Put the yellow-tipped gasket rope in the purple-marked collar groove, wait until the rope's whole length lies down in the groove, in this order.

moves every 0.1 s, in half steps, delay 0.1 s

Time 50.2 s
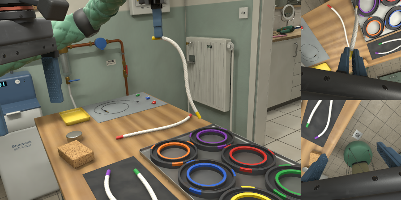C519 R454531334500600500474500404110e406530231 L504516428500600500488500401008e431503520

L524514489500500500500
L524514491
L515510494
L505508494
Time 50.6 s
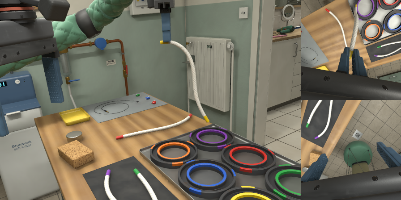C519 R454532334500600500474500404110e406530231 L510520426499600500488500401008e433504518

L499506498
L498506499
L498508499e505502494
L498510499
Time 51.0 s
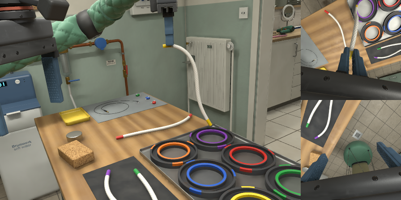C519 R454531334500600500474500404110e406530231 L511522426500600500488500401008e433505518

L496508499
L495508497
L497508497
L498508499
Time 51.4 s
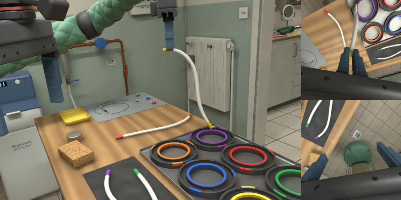C519 R454531334500600500474500404110e406530231 L510525426499600500488500401008e433506519

hold
hold
hold
L497496497
hold
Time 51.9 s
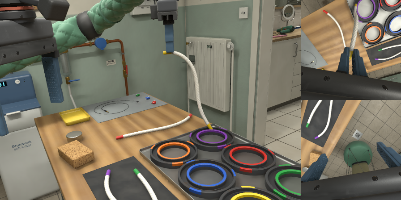C519 R454531334500600500474500404110e406530231 L510526426500600500488500401008e433506519

L497496497
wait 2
L491502496500496500500
L483510492500492500500
L473520487500484500500
